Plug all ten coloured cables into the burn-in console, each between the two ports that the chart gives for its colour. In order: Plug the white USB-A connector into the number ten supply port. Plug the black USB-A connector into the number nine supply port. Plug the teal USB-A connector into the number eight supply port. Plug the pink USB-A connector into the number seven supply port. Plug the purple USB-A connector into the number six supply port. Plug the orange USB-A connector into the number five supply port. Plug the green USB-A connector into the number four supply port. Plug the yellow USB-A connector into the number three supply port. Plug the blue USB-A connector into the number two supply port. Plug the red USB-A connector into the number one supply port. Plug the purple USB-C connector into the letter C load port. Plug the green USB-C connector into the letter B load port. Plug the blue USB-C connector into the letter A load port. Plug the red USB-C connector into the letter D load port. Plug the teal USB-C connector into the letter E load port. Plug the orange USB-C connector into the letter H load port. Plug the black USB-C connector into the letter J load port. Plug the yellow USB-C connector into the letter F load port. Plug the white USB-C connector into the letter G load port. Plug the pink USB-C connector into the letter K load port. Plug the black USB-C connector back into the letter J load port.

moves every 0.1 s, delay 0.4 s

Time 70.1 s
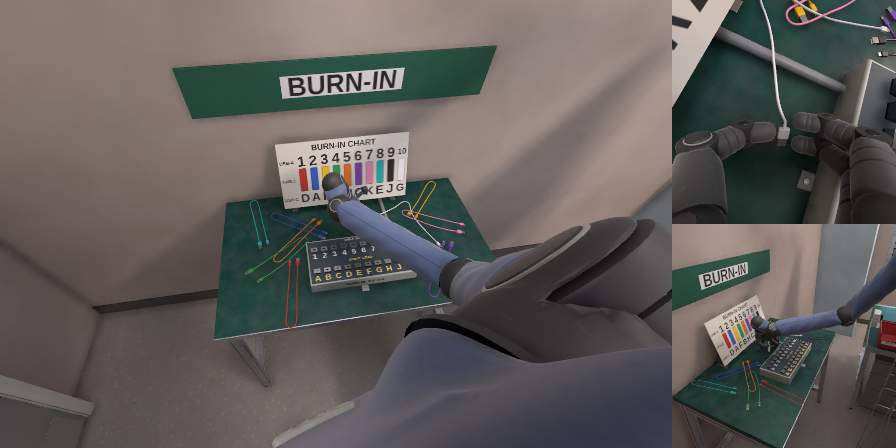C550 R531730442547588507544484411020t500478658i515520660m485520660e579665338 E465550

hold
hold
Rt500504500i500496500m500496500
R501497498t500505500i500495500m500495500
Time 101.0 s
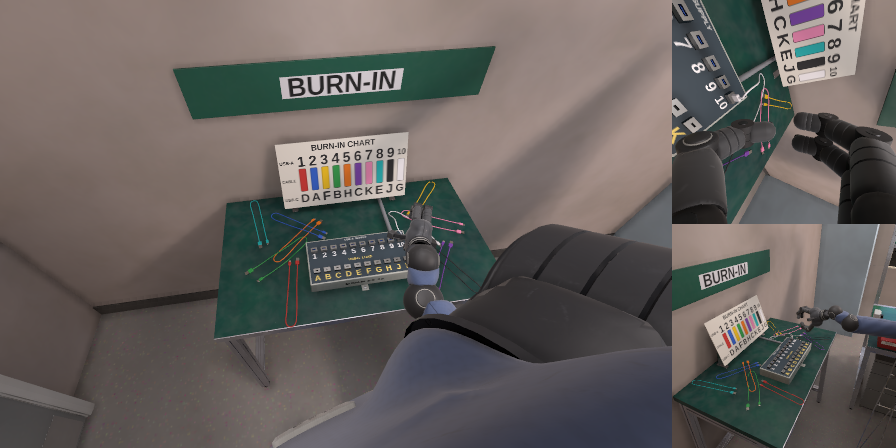C550 R565683407518549585508413549020t500478659i515520660m485521660e606674240 E465550

R517493507484485472500e526489542
R518495508483484473500e534482546
R519498509480481473500e541474545
R522499511476478472500e530479530
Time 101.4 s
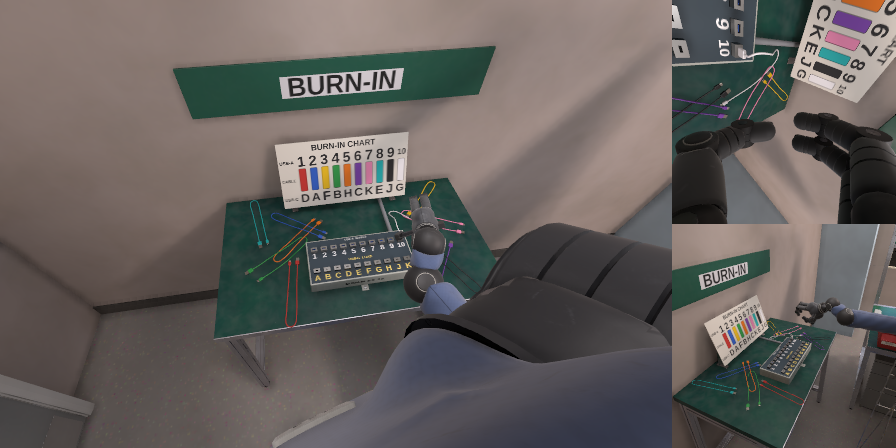C550 R572679410524556579459432561020t500478659i515520660m485521660e614672253 E465550

R520500509477479476500e494504506
R513502505483484484500
R506504501487487490500
R504504501489489492500
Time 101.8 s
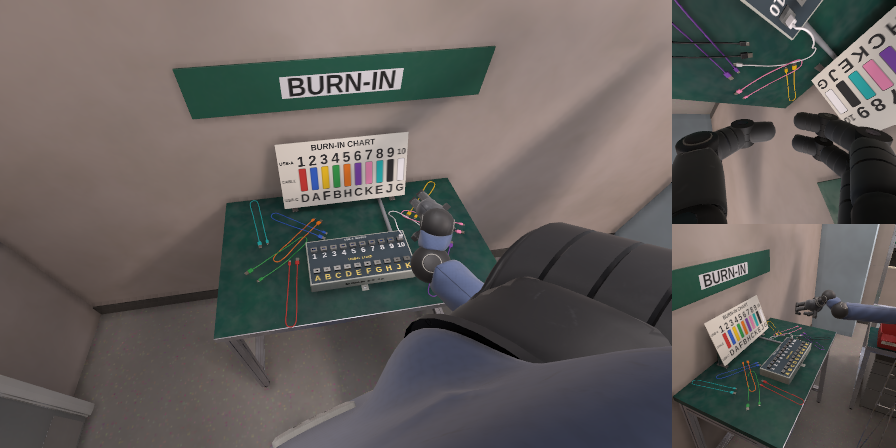C550 R580679414527567569422474557020t500478659i515520660m485521660e630662270 E465550

R505506502489489492500
R507509504487487491500
R508513504483483491500e443526512
R508516504480479491500e442524519
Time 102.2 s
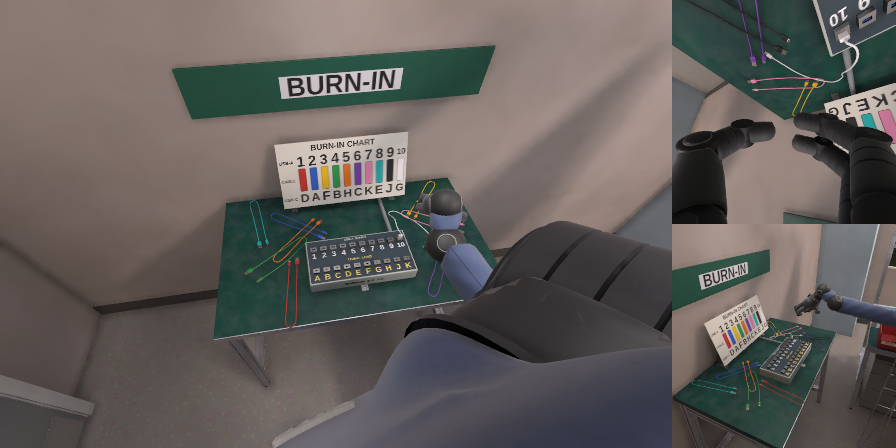C550 R585681415528576558409502541020t500478659i515520660m485521660e614672266 E465550

R505519503478476493500e443519526
R506522504477474495500e447514533
R506526504475473497500e452510538
R506533504475470500500e454506543
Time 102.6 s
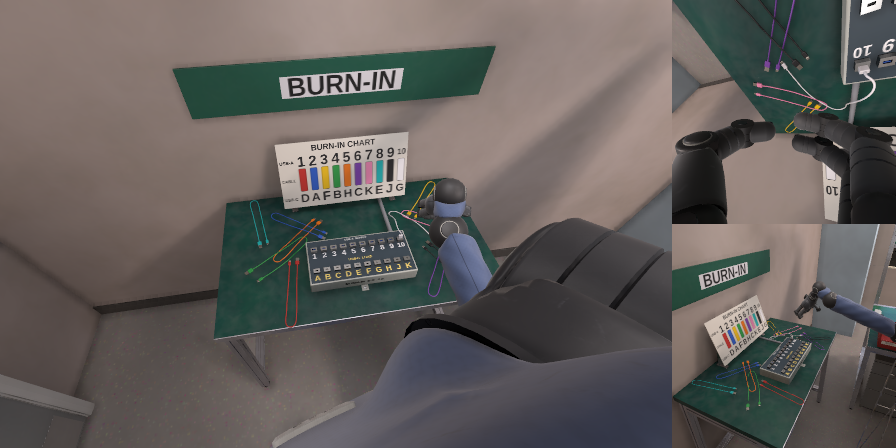C550 R589687417525586545403521514020t500478659i515520660m485521660e593682270 E465550

R507539504475468504500
R505546502478471506500
R504549502483476507500
R503545500489485505500
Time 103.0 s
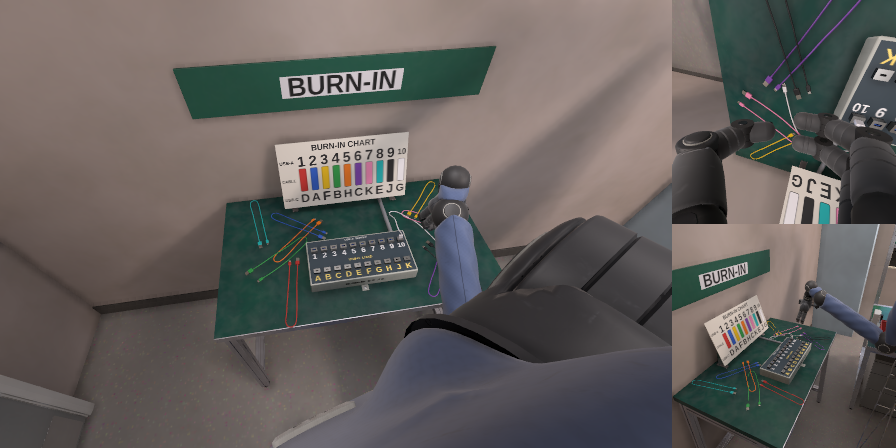C550 R592700418514597520409521465020t500478659i515520660m485521660e571687285 E465550

R501536500495493502500
R501525499499498500500
R500515498
R500506498501500500500
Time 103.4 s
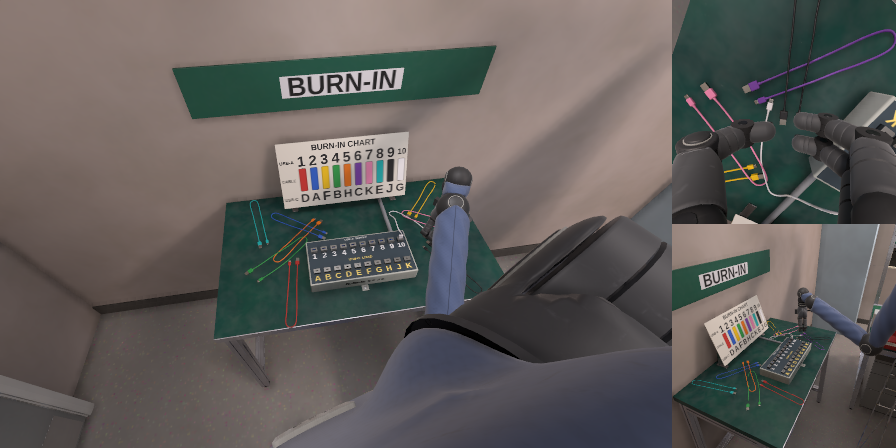C550 R593721418501600497426498432020t500478659i515520660m485521660e558686297 E465550

hold
hold
hold
hold
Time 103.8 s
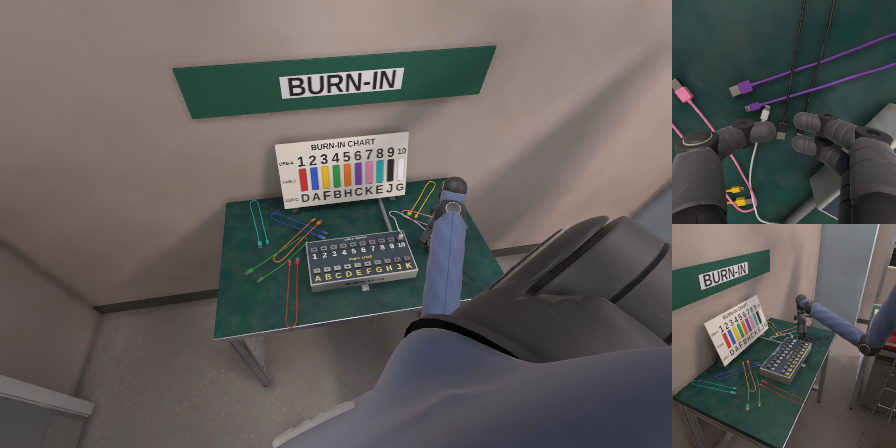C550 R593729418500600495428497431020t500478659i515520660m485521660e557686297 E465550

hold
R501498499
hold
R500498499
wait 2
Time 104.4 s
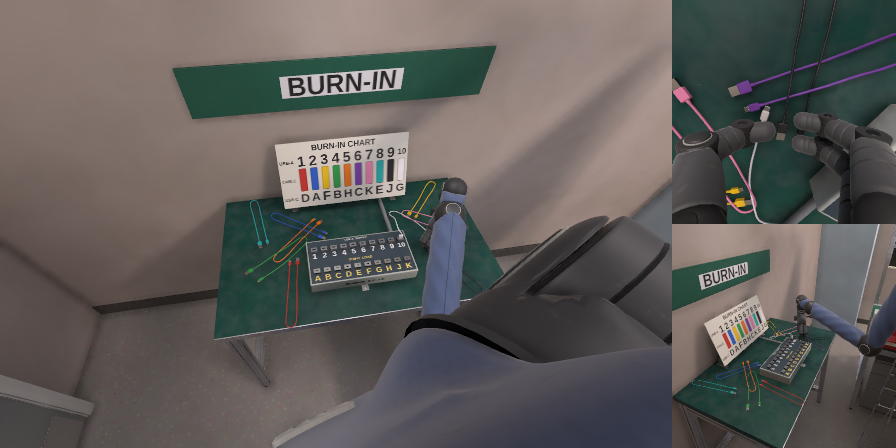C550 R593729418500600496428497431020t500478659i515520660m485521660e557687297 E465550

R500499498t500502499i500499499m500499499
R500501498t500504499i500497499m500497499
R501503498t500501500i500499500m500499500
R501504499499499499500t500502499i500498499m500498499
R501504499t500499500i500500501m500499500
R501503499
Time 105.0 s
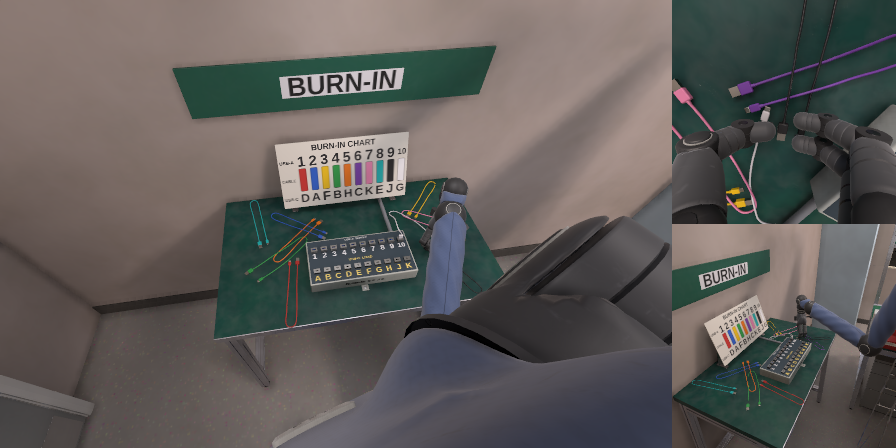C550 R594730418500600496428497431017t500480658i515520660m485520660e557687297 E465550

R500503498t500499501
R500502498
R500502498i500500499
R500501499
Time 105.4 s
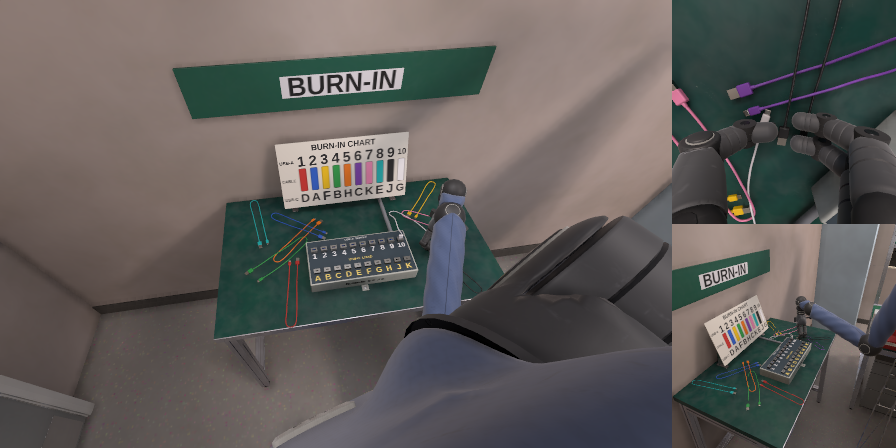C550 R594732418501600494429497430016t500480658i515519660m485519660e558686297 E465550

R499500499
hold
hold
R500499499
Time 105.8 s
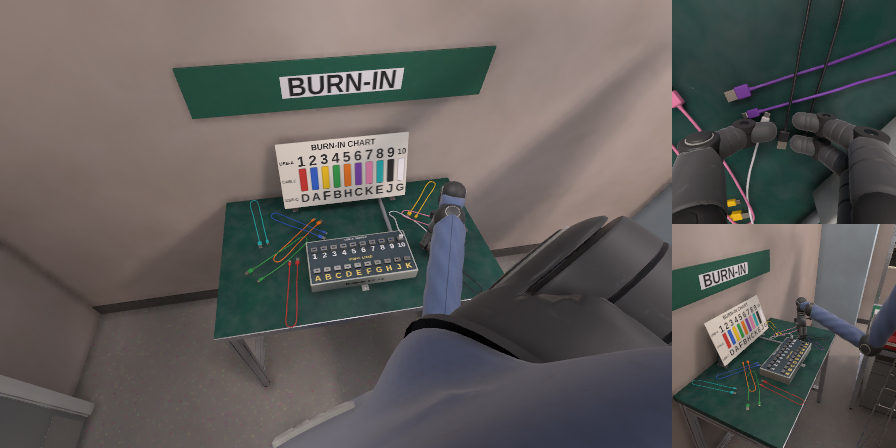C550 R594734418501600495428497430016t500480658i515519660m485518660e558687296 E465550

hold
hold
Rt500504500i500495500m500496500
hold
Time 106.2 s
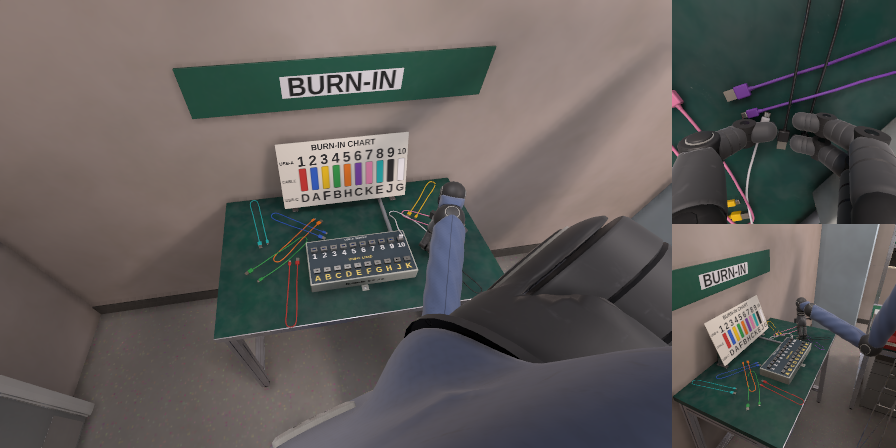C550 R594734418501600495428497430016t500480658i515519660m485518660e558687296 E465550

Rt500504500m500495500
Rt500503500i500495500m500495500
Rt500498500i500495500m500500501
hold
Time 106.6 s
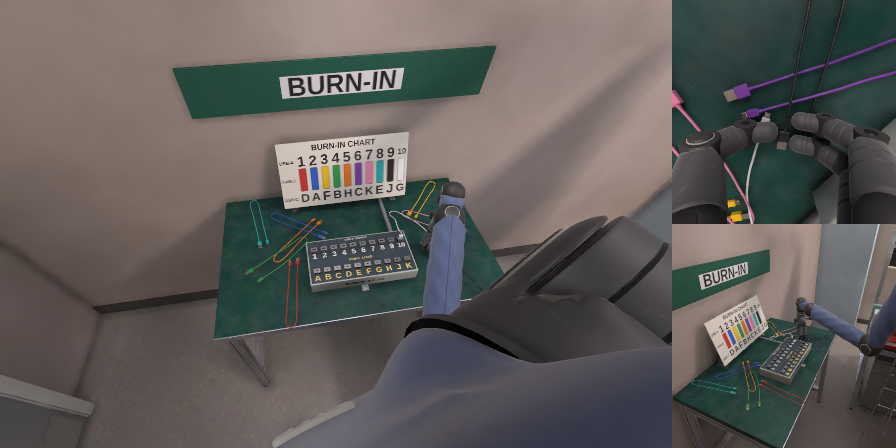C550 R594734418501600495428497430010t500483658i515516660m485516660e558687296 E465550

Ri500495500m500501499
Rt500501500i500501500m500498499
Rt500504499i500500499m500496498
R499498499i500500499
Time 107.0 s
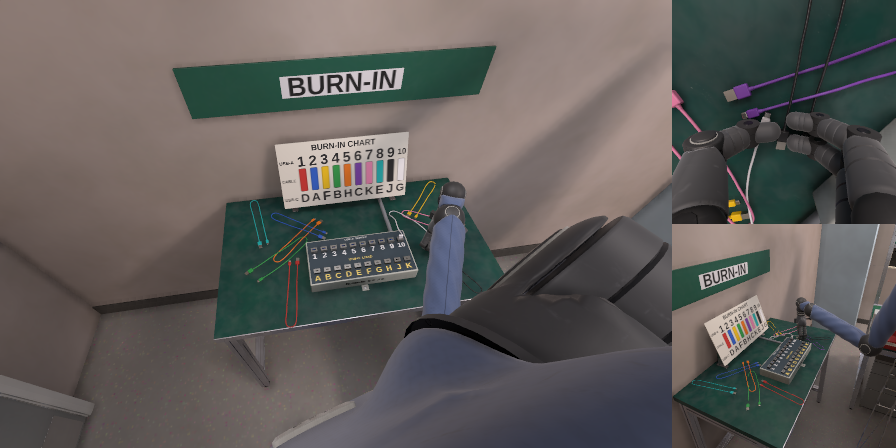C550 R594734418501600495428497430007t500483658i515510660m485514661e558687296 E465550

R498496500t500504498
R496495504m500496498
R493495508
R490496510500499501500
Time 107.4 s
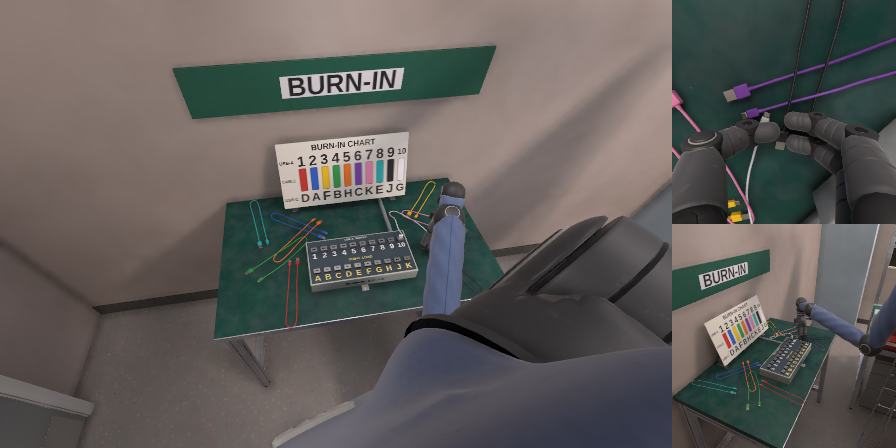C550 R594734418501600495428497430005t500484658i515509659m485514660e558687296 E465550

R489497511i500499500
R488498511
R489500511
R491501509
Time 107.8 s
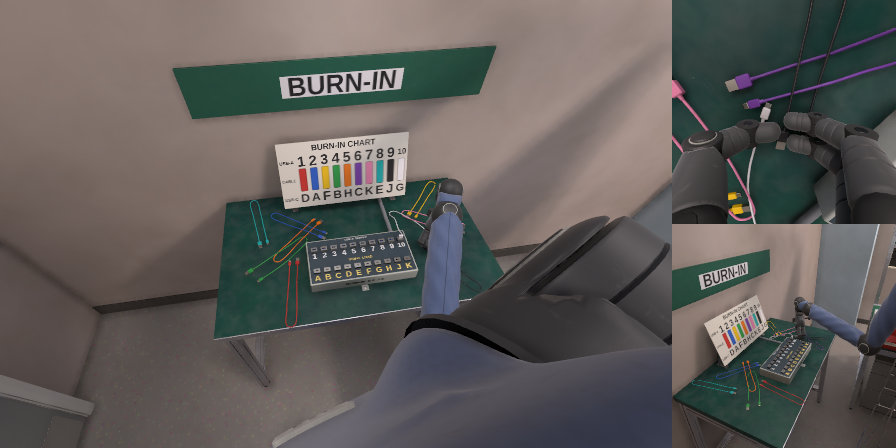C550 R591733422501600494429497430005t500484658i515509659m485514660e557686299 E465550

R495502505
R498501501t500502499m500497499
Rt500500501m500499500
Rt500498500i500502500m500502500
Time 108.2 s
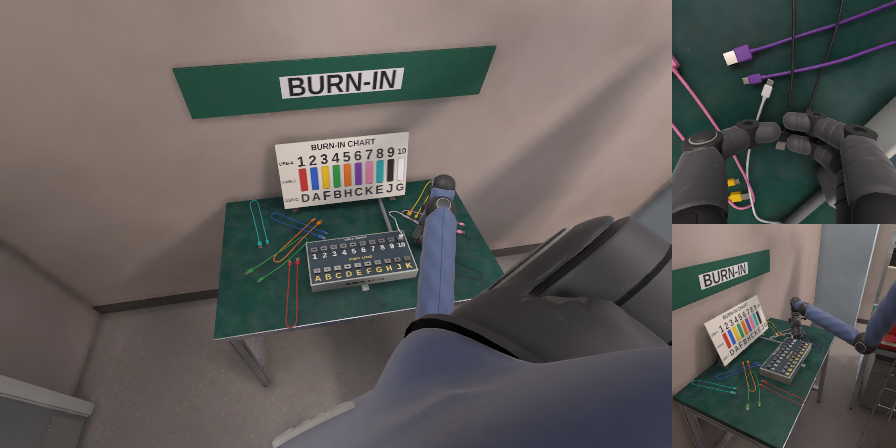C550 R587733426500600494429496430005t500484658i515508659m485514660e556685303 E465550

Rt500497500i500503500m500503500
Rt500495500i500507500m500506500
Ri500509501m500504500
R500499499i500508501
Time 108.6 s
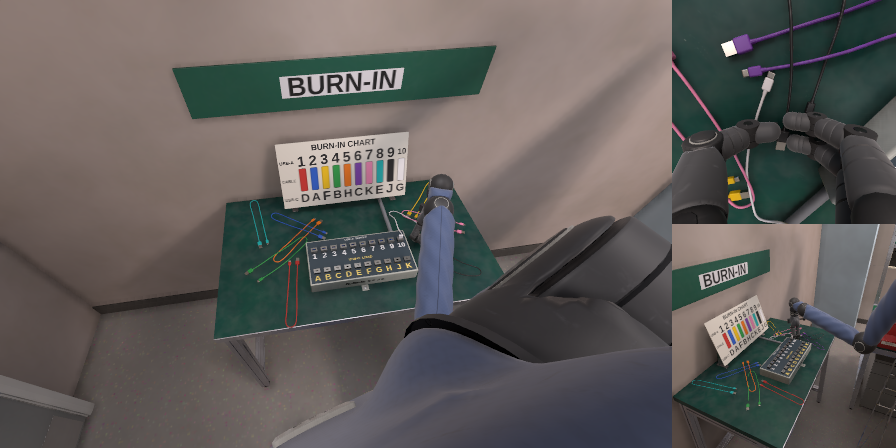C550 R586734427500600494429496430005t500484659i515508659m485514661e556685304 E465550

hold
hold
Ri500501500
Ri500501500
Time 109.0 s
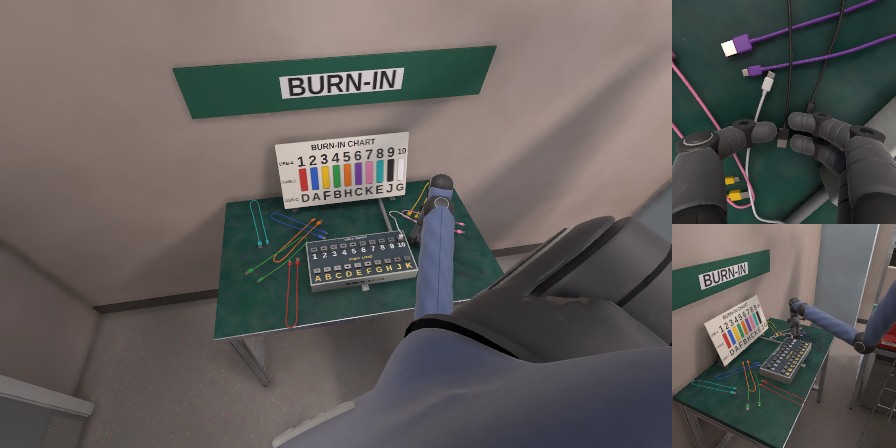C550 R586734427500600494429496430016t500479659i515517660m485519661e556685304 E465550

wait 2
R499499499
R499500499
R500501499
R500501499501501499500
R500500499
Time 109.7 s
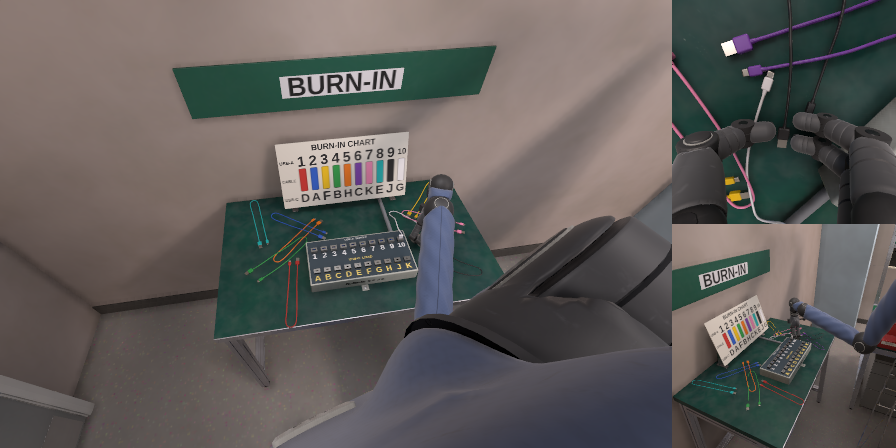C550 R586734427500600495429496430018t500479659i515519660m485519661e556685304 E465550

R500498498500500500500
hold
hold
hold
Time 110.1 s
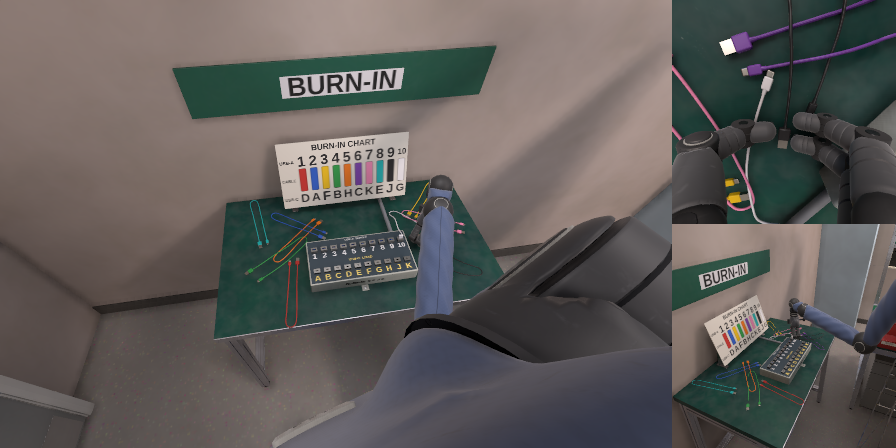C550 R586735427501600495429497430018t500479658i515519660m485519660e556685303 E465550

hold
hold
R501497498503496502500
R502497496506493504500i500501501
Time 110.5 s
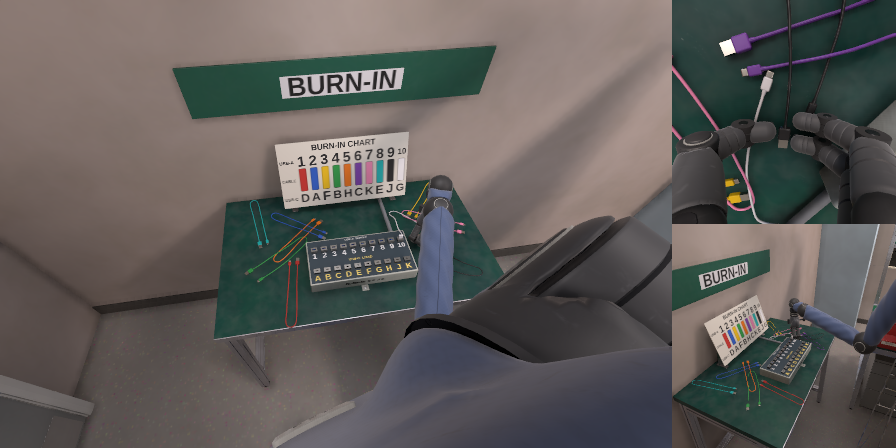C550 R586735427501600495429497430018t500479658i515519660m485519660e556685303 E465550

R501498496505495504500
R500499497
hold
hold
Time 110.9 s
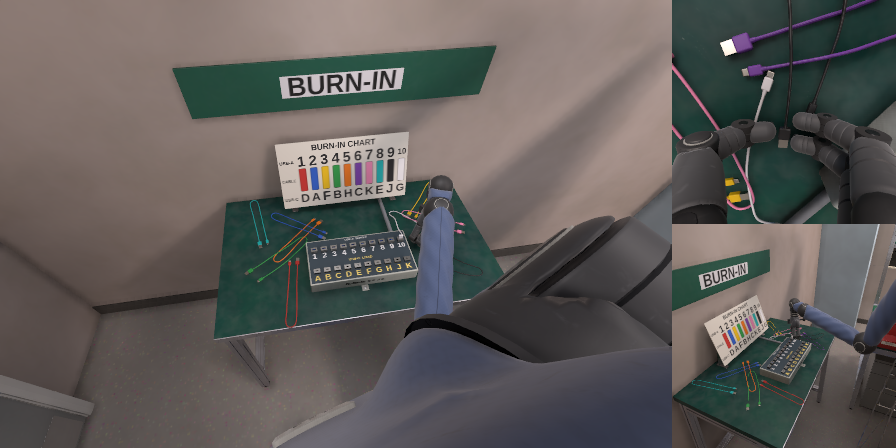C550 R587735427499600497432497427018t500479659i515519660m485519660e552686302 E465550

hold
Rt500504500i500496501m500495500
R500500498t500505500i500495500
R500501498500499499500t500505500m500495500
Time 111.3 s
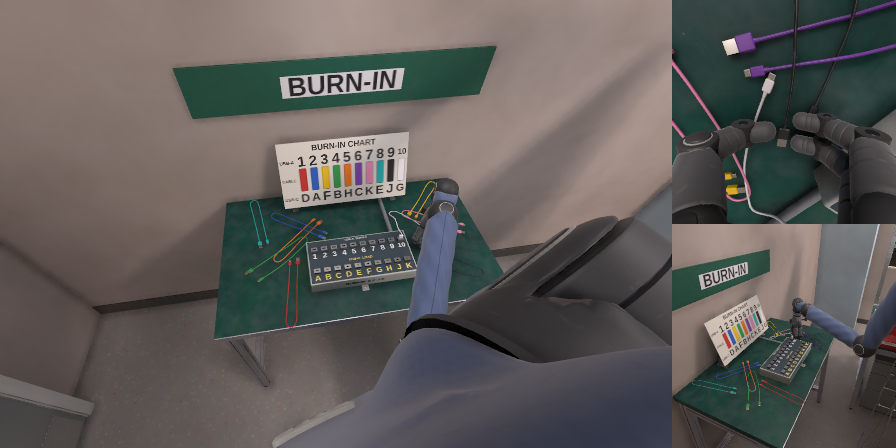C550 R587735427496600500434498425018t500479659i515519660m485519660e550686302 E465550

R500500498t500504500i500495500m500494500
Rt500500501i500496501m500499500
Rt500498500i500496501
Ri500495500
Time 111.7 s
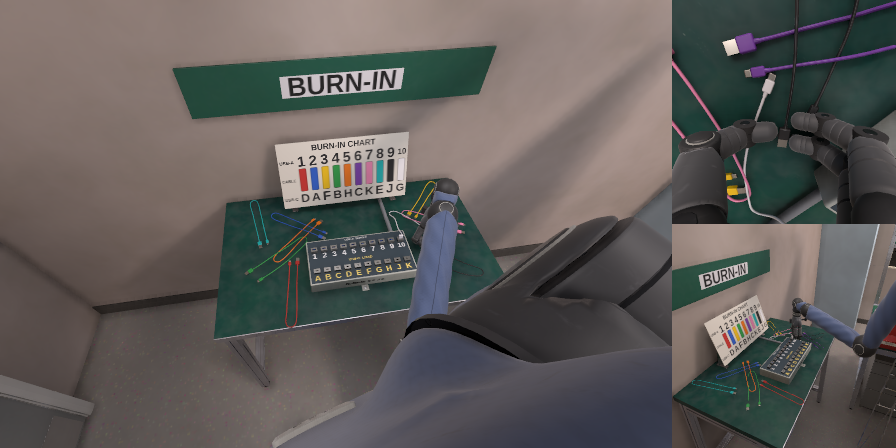C550 R587735426496600500434498425010t500483659i515515660m485515660e550686302 E465550

Ri500495500
Ri500495500
Ri500495500
R500497499i500495500
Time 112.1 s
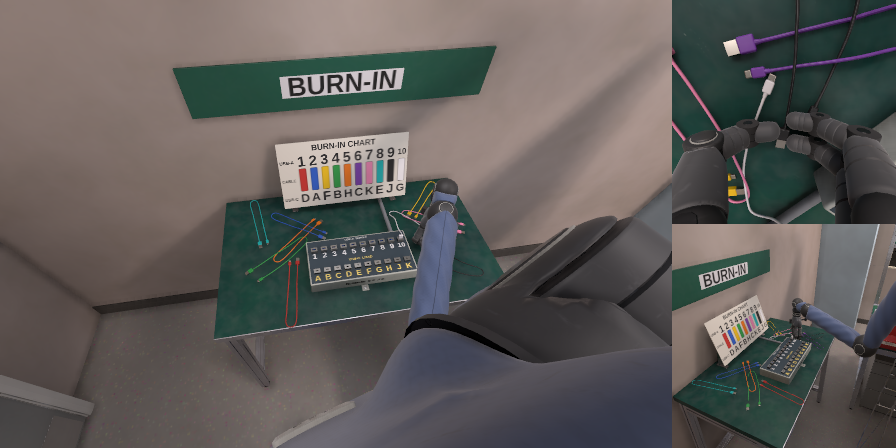C550 R587735426497600500434498425007t500483659i515511660m485514661e551686302 E465550

R500495499t500504499i500498499m500497499
R500492499t500505498i500499498m500496498
R500489499t500505498i500499498
R500486499t500505498
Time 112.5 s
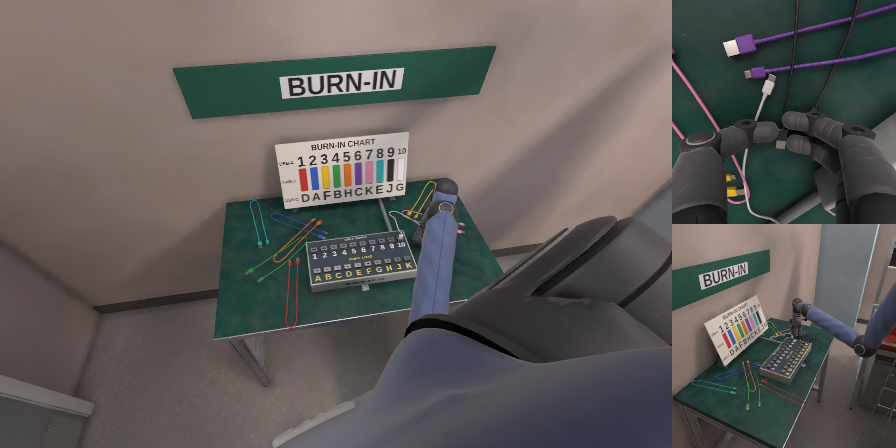C550 R587735426497600500434498425007t500481659i515506661m485514660e551686302 E465550

R499483499i500497498m500496498
R499485499
R500492499t500506497i500496498m500495498
Rm500494498
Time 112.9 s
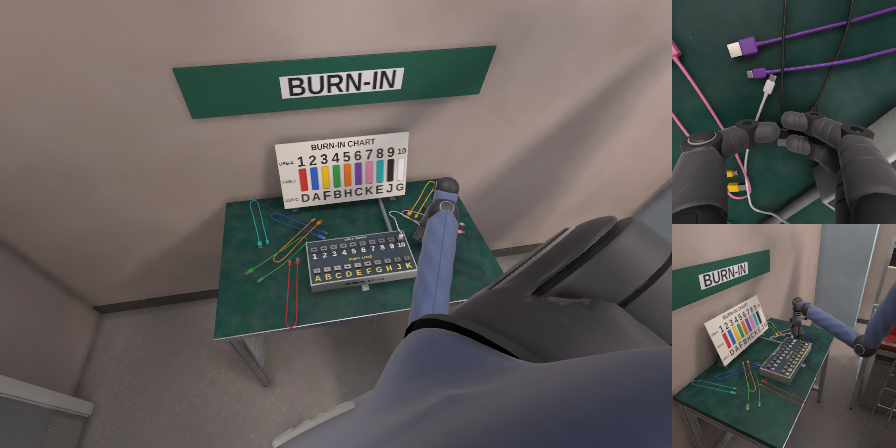C550 R587732426497600500434498425004t500483659i515506660m485513660e550686302 E465550

Rt500507496i500495497
Rm500493497
Rt500508496i500494497
Rm500492496
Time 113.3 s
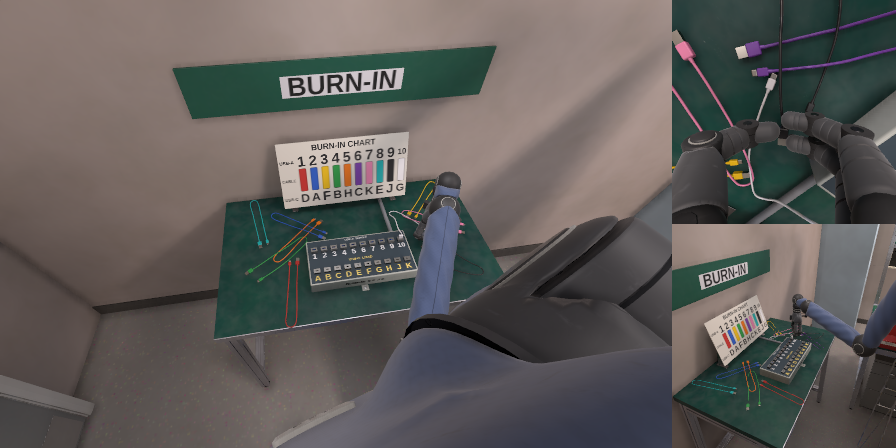C550 R587728426497600500434498425004t500484659i515506660m485514660e550686303 E465550

Rt500509496
R498500500
R497503502t500508496
R496506504
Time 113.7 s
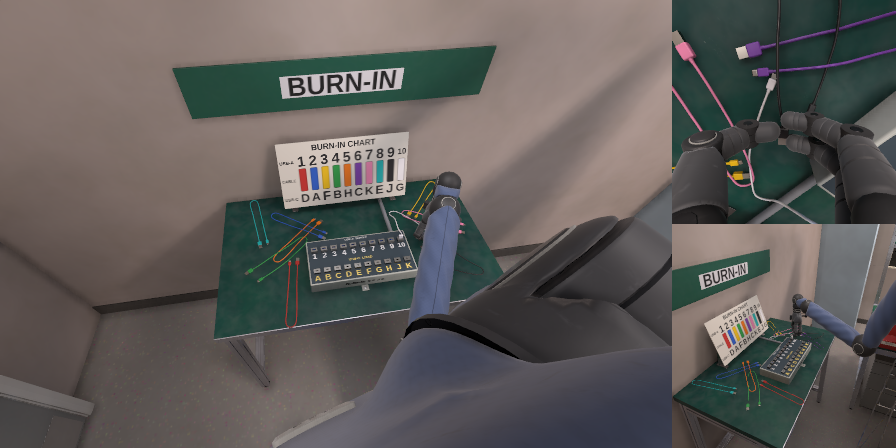C550 R587728426497600500434498425003t500484659i515505660m485514661e550686303 E465550

R495508505i500495497
R495509504t500507496m500493497
R497508502
R498506501
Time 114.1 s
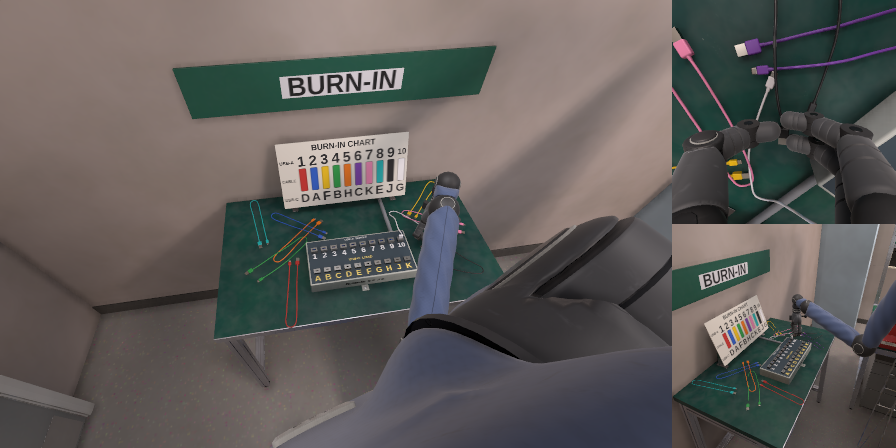C550 R586729427497600500434498425003t500484660i515505660m485514661e550685303 E465550

R499503500i500496497
Rt500503497i500501498m500496497
Rt500498499i500509499m500502498
R500500499t500495500i500513499m500505498
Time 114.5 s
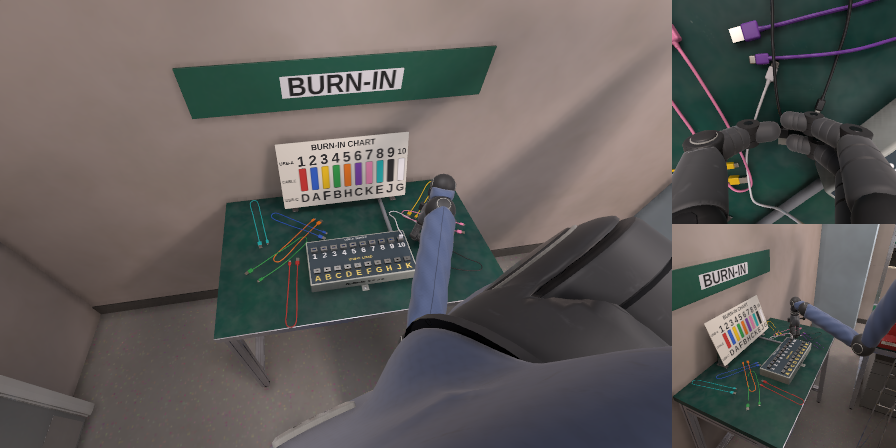C550 R585733429497600500434498425003t500484659i515505660m485514661e550685304 E465550

Rt500494501i500512500m500506499
Rt500496500
Ri500503501
hold
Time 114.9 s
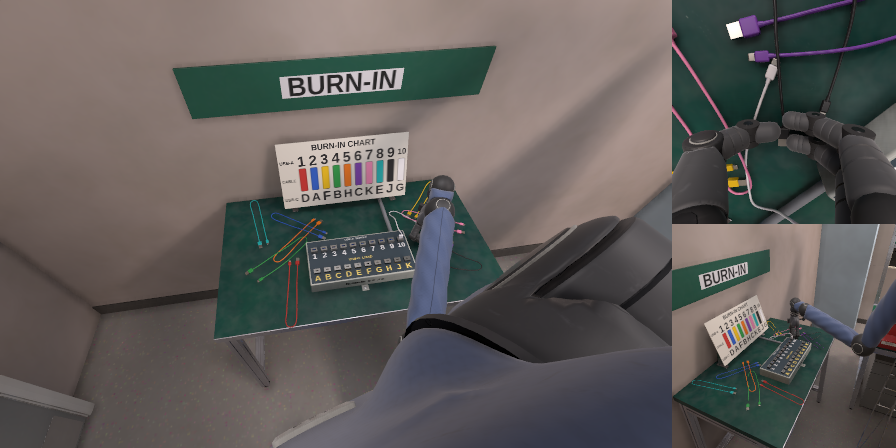C550 R585734429497600500434498425006t500484658i515510659m485514660e550685304 E465550

hold
hold
hold
R500500499
